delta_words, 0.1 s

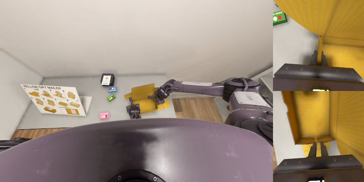R 177 761 307, -3 99 14, -26 -15 96, 13. L -40 821 277, -13 85 51, 97 0 24, 9. Base. Camera 842, 0 88 47, 100 0 0

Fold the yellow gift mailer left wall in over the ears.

R right 4 up 15 away 2 tipnear 1 cw 9 tipleft 1 close 12 L left 1 down 10 away 2 tipaway 1 close 2 B500500500
